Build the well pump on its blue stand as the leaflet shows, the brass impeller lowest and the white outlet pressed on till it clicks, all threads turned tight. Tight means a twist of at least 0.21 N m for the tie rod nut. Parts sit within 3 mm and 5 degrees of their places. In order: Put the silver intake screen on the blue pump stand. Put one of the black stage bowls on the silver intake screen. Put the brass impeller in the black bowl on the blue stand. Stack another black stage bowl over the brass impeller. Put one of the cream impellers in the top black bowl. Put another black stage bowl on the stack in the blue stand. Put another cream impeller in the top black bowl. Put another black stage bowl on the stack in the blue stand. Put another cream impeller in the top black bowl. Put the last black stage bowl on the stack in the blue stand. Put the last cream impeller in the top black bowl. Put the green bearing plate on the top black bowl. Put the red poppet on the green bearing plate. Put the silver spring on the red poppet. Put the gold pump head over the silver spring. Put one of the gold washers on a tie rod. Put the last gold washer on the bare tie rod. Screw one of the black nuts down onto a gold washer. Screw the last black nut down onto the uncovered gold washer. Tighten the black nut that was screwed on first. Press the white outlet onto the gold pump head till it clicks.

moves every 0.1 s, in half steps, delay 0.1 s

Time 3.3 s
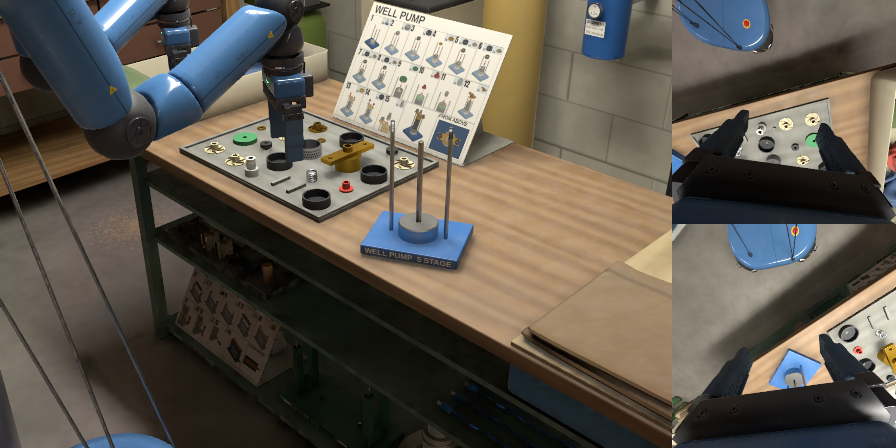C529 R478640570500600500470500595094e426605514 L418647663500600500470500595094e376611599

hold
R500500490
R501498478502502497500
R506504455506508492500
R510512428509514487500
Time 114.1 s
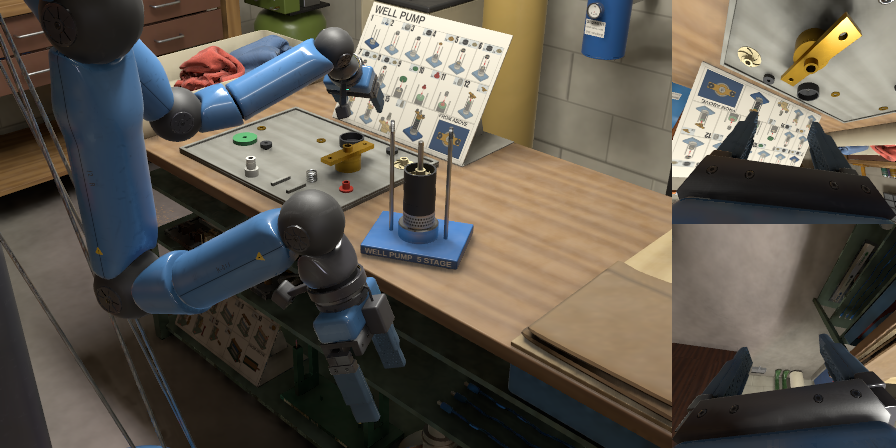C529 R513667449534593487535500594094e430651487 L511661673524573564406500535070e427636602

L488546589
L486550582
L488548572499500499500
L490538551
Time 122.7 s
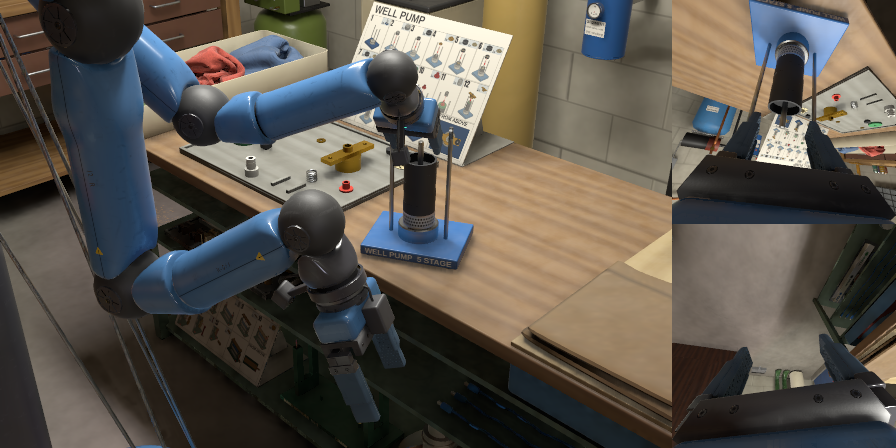C529 R513667449534593487535500594094e430651487 L533642581523574563406500534062e445622564

L487428548501508501500
L492450571501512501500
L498476582500514500500
L500506591500516500500
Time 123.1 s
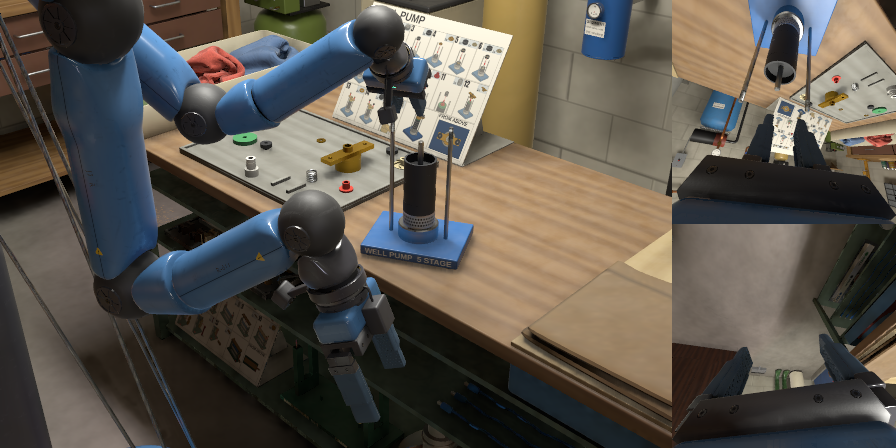C529 R513667449534593488535500594094e430651487 L530628591528574561409499542030e445624570

L506530594500520500500
L507544592501520499500
L506550588501520499500
L506552585499520499500
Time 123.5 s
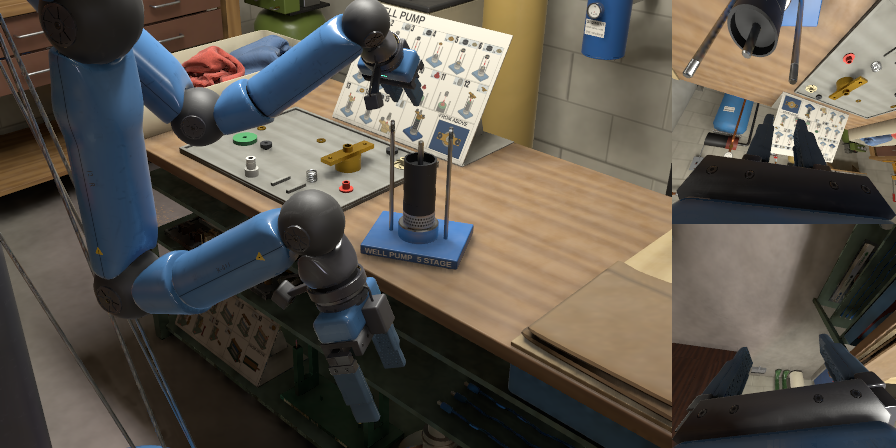C529 R513667449534593488535500594094e430651487 L531634609535574557415499553030e441629578

L505556584499518499500
L505558584500518500500
L506558582500518500500
L506556582500518500500
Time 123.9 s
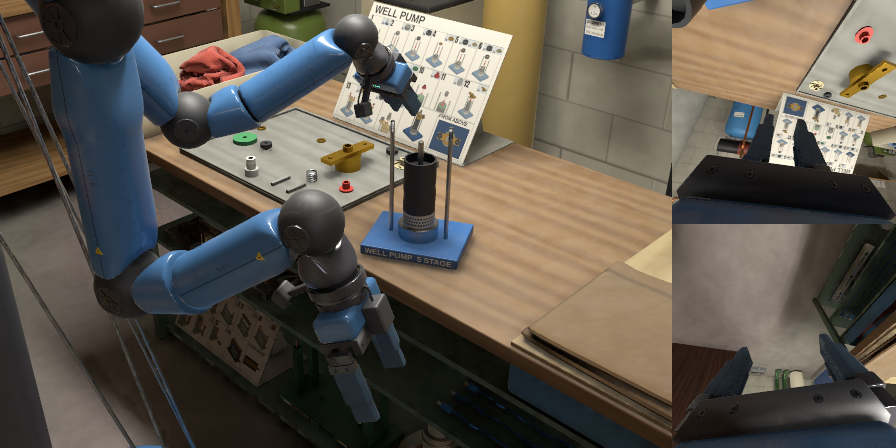C529 R513667449534593487535500594094e430651487 L532646628543574551424500564030e434634588

L508558584501518499500
L509558582501518499500
L508558581500516500500
L509556582500514500500
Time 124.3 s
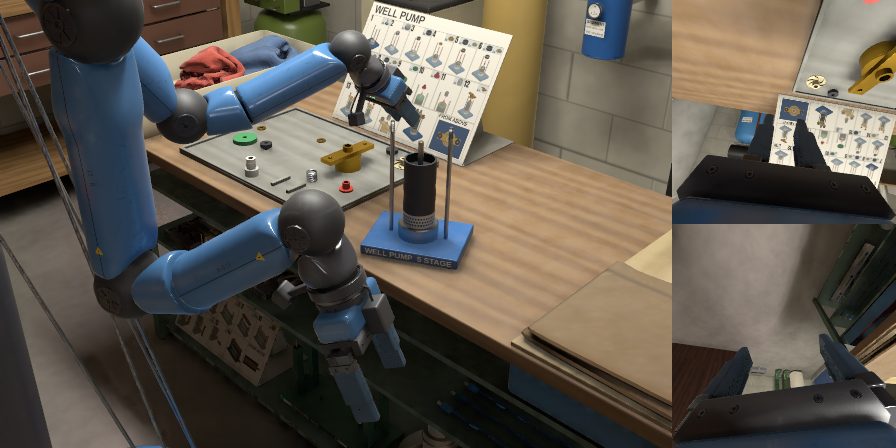C529 R513667449534593487535500594094e430651487 L534660648550574544434500575030e431634599

L509556582500514500500
L508556575500512500500
L504556565500508500500
L503542547500506500500
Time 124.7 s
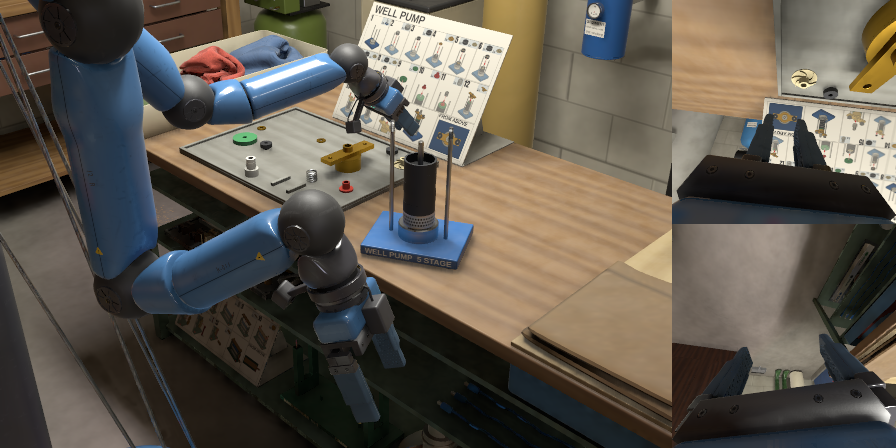C529 R513667449534593487535500594094e430651487 L536672664554574540441500581030e432631606

L501526527
L500512511
hold
L501498499
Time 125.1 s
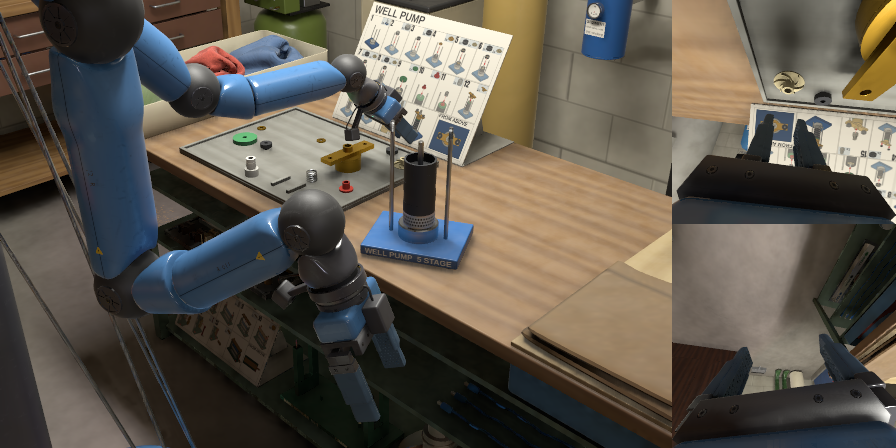C529 R513667449534593487535500594094e430651487 L536679671555574538443500582030e434629610

hold
hold
hold
L499510499
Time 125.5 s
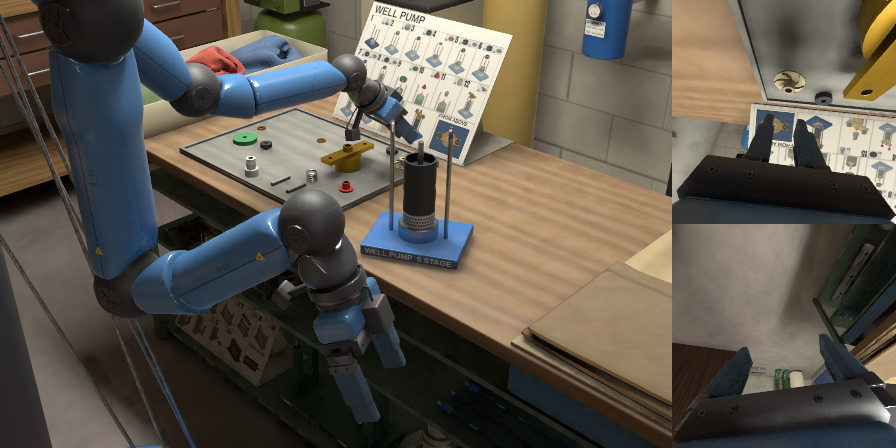C529 R513667449534593487535500594094e430651487 L536679671555574538443500582030e434628610

L499526499
L500544497
L501550499
L499544499
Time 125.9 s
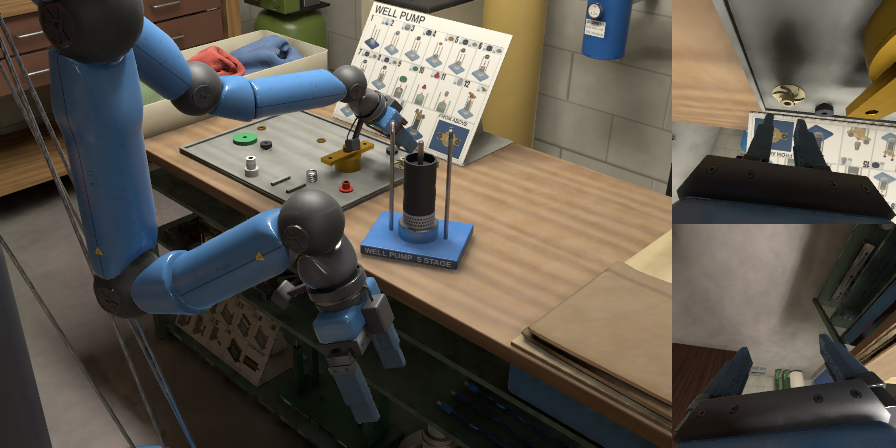C529 R513667449534593487535500594094e430651487 L536687670555574538443500582030e435627611

L499528499
L500512500
hold
hold
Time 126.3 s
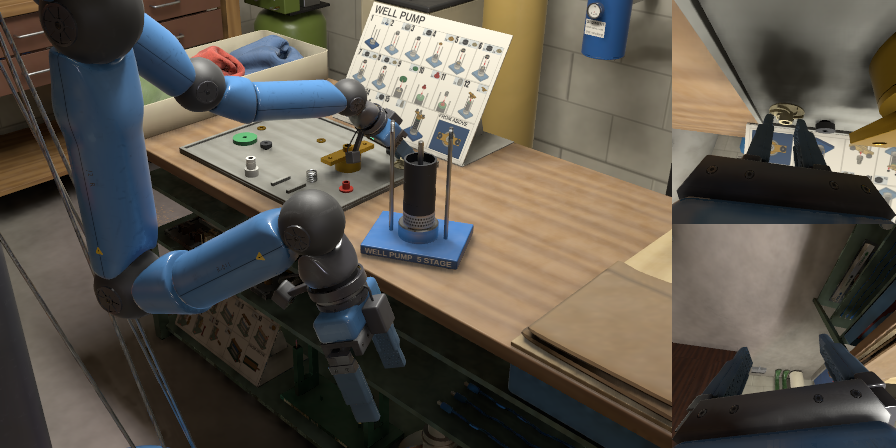C529 R513667449534593487535500594094e430651487 L536691670555574538443500582030e436626611

L500498500500500500483
hold
L500500500
hold
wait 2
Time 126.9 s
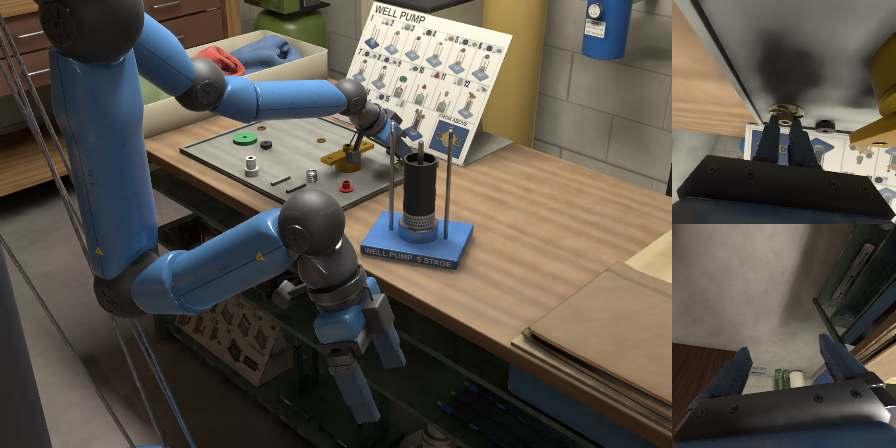C529 R513667449534593487535500594094e430651487 L536691671555574538443500582017e436626611

hold
L499500499500500500496
hold
L500498500
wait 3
L500486500
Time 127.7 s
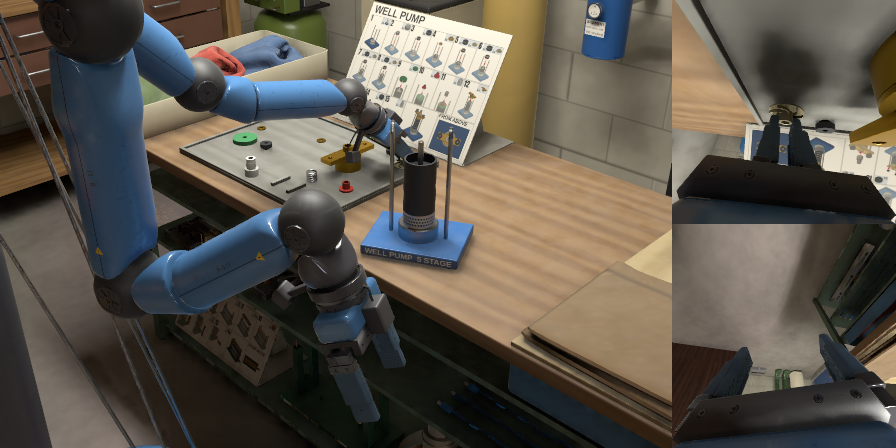C529 R513667449534593487535500594094e430651487 L536691670555574538443500582017e436626611

L499470499
L497450489500498500500
L498436474500496500500
L496432452499494499500
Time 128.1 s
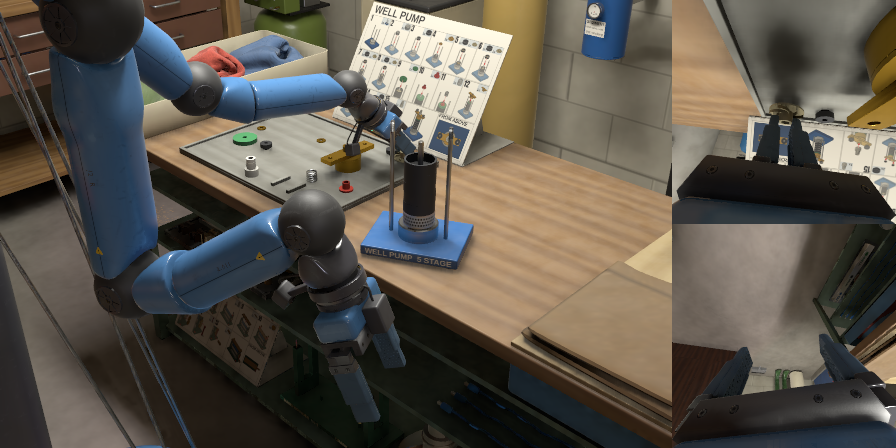C529 R513667449534593487535500594094e430651487 L536685670555574539442500582017e434628610

L495434431499490499500
L492436419499488499500
L492436416499486499500
L492438416499486499500
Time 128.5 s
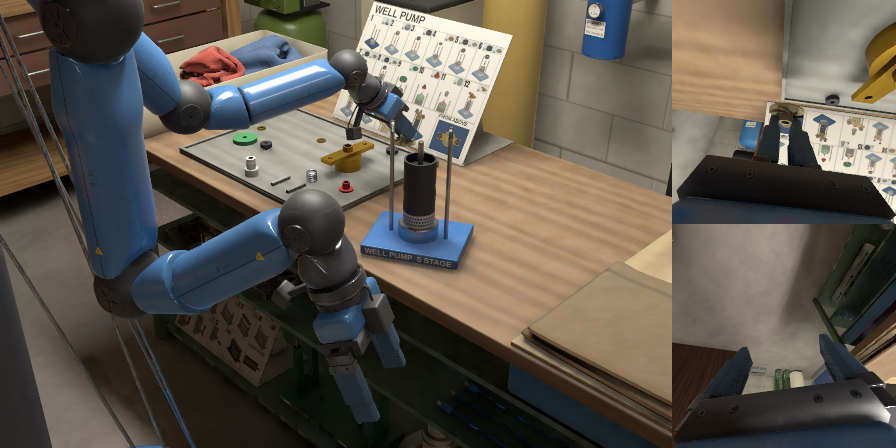C529 R513667449534593487535500594094e430651487 L535668654553574542436501577017e430635599

L494440415499486499500
L495440416499486499500
L495440416500484500500
L497440415500484500500
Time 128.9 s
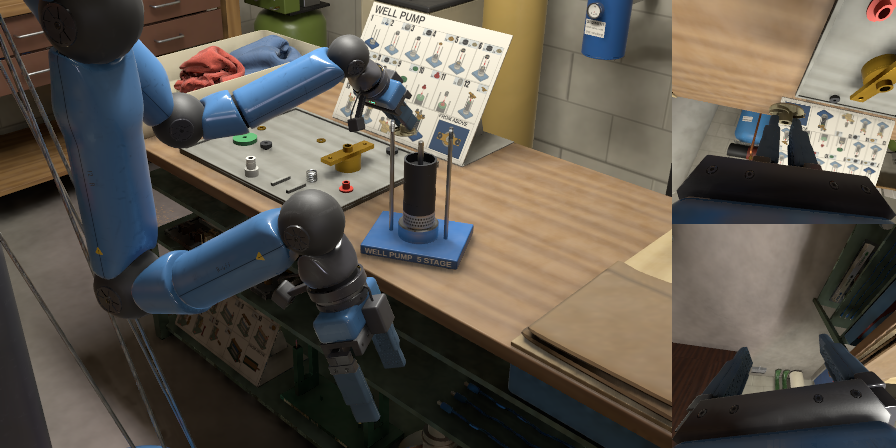C529 R513667449534593487535500594094e430651487 L533656637549574546429503571017e430636593

L498440414500484500500
L500440415500482500500
L501440414500482500500
L504438417501480501500
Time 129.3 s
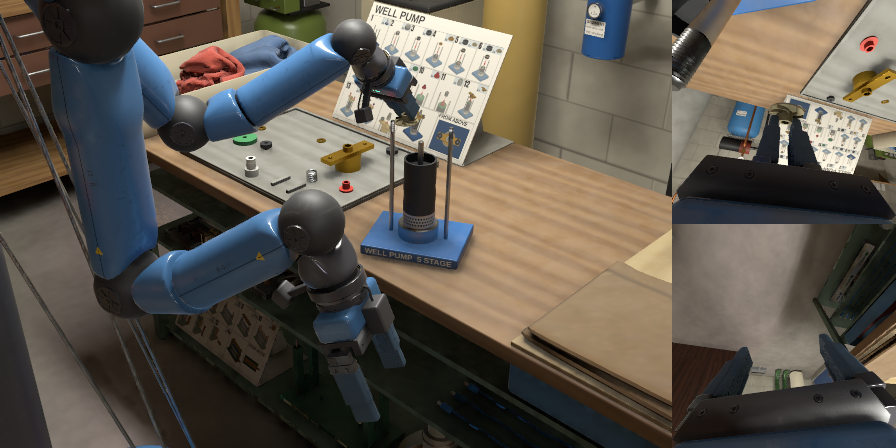C529 R513667449534593487535500594094e430651487 L533643619543574552421503561017e435634584

L504438417501480501500
L504448414500480503500
L503464412500478503500
L500494412500480503500
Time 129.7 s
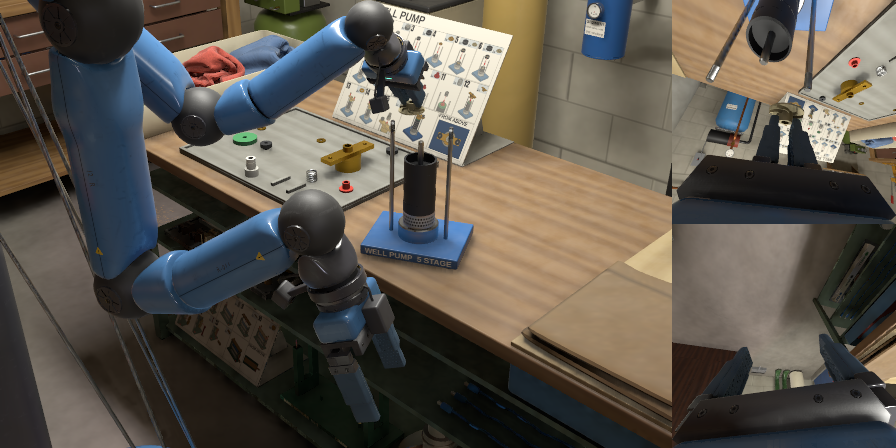C529 R513667449534593487535500594094e430651487 L533630598533574559412502547017e446624571

L495522416500482503500
L496536438500486503500
L501538466499490501500
L508530506
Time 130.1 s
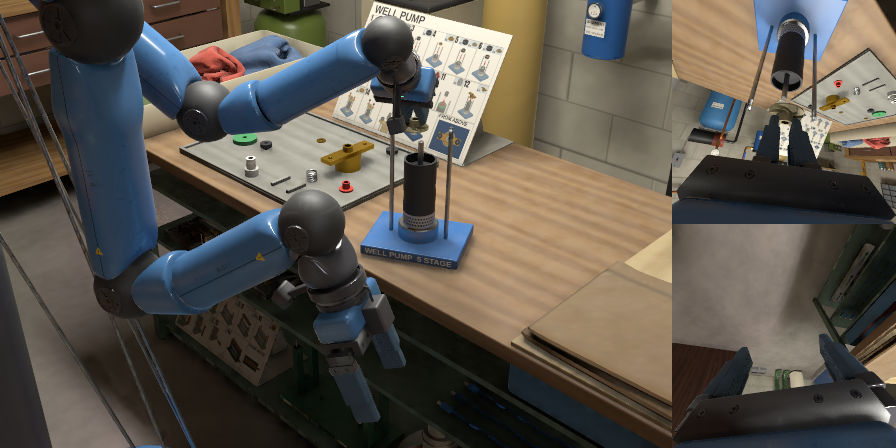C529 R513667449534593487535500594094e430651487 L533634582523574563406500535017e447620564

L515520536
L516514543500500500500
L512510533
L505502517
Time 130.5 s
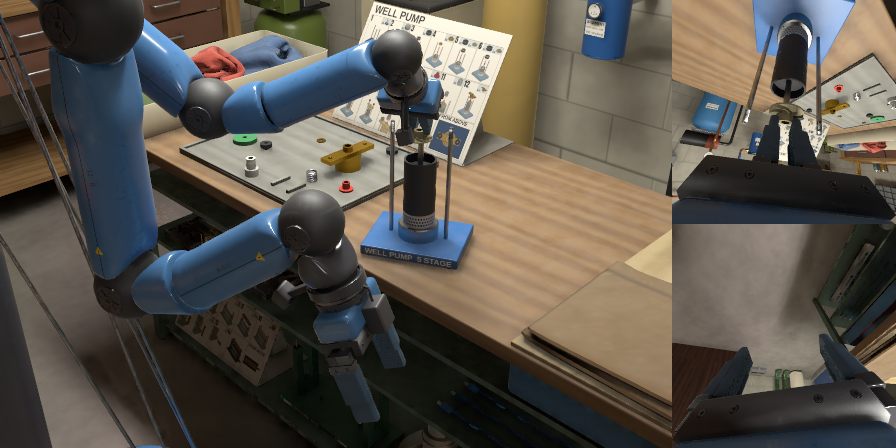C529 R513667449534593487535500594094e430651487 L535639587522574563406500534017e448620567

hold
hold
hold
L500504500
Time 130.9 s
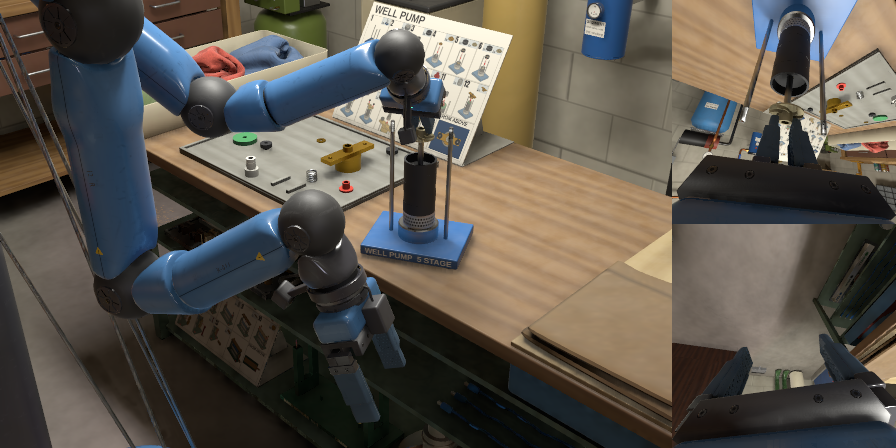C529 R513667449534593487535500594094e430651487 L536639589523574563406500534017e448620568

L501512499
L501520499
L499528499
L499544499
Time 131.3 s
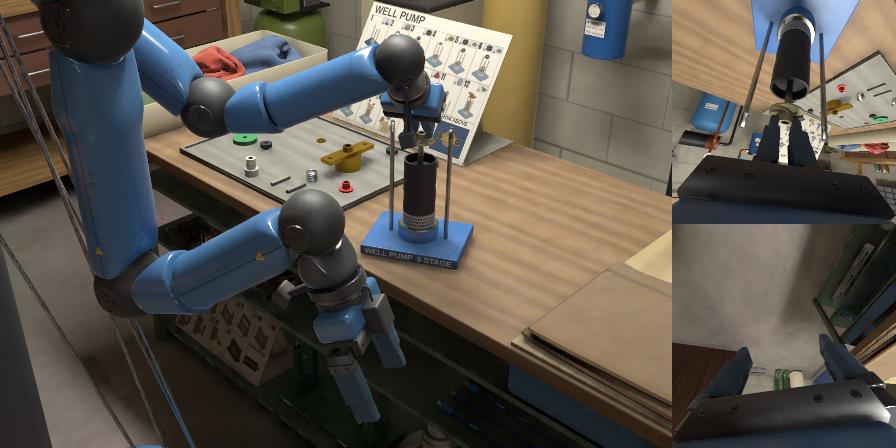C529 R513667449534593487535500594094e430651487 L536642589523574563406500534017e448621568

L500554500
L499546501
L500530500499500499510
L500514500499500499508
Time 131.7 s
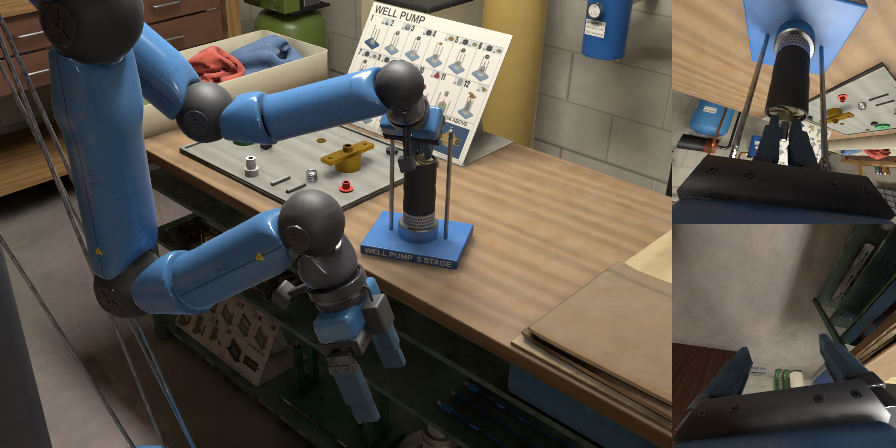C529 R513667449534593487535500594094e430651487 L536652589522574563406499534016e446623568

hold
hold
hold
hold
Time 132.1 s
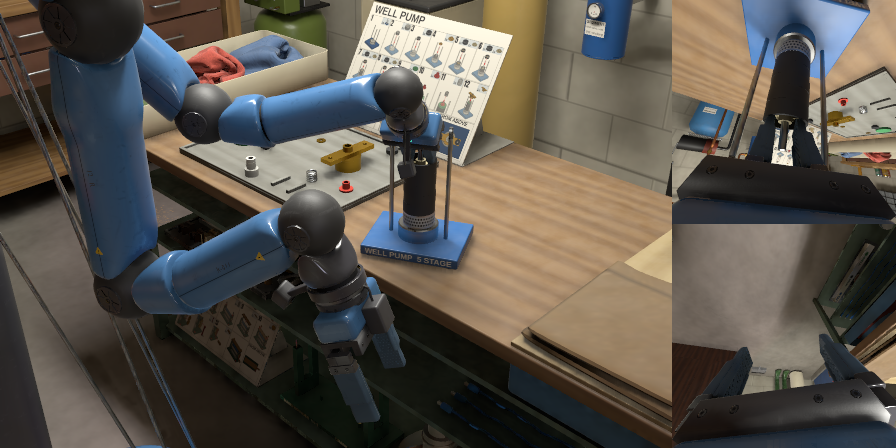C529 R513667449534593487535500594094e430651487 L536653589523574563406500534024e445623568

hold
hold
L497488491
L492476480
L488460467
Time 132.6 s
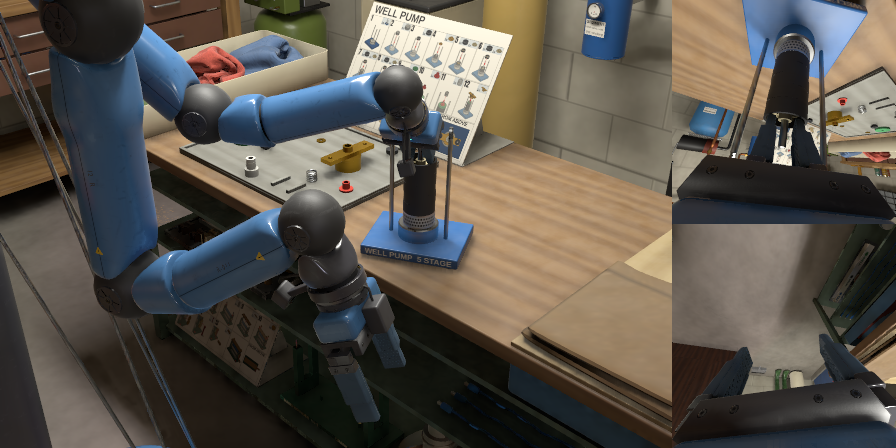C529 R513667449534593487535500594094e430651487 L536651587523574563406500534024e445623567

L481446463500500500540
L475434479503500497540
L469428505504498496540
L459430536506496495540
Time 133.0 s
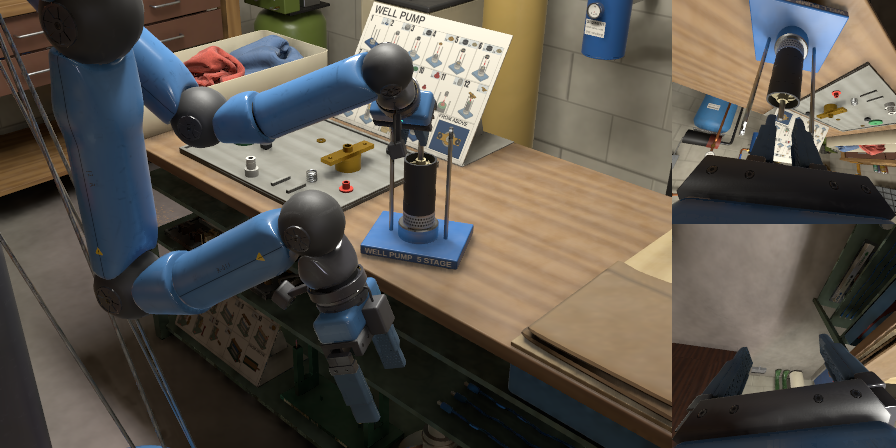C529 R513667449534593488535500594094e430651487 L531640583524573564406501534026e445623565

L453440561506496492537
L447462578506494495500
L442484587504490496500
L444506589503488497500
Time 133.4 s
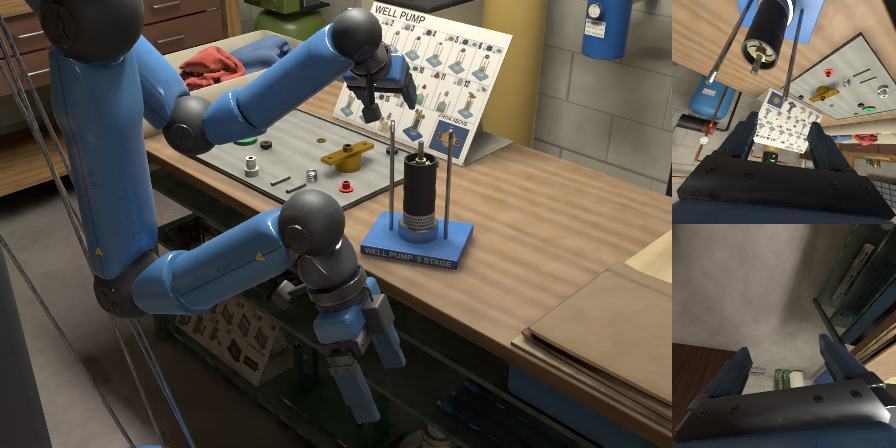C529 R513667449534593487535500594094e430651487 L519629599525570567405505530070e438631571

L442522587503486500500
L442532585501484501500
L444536583500484500500
L445536582500484500500
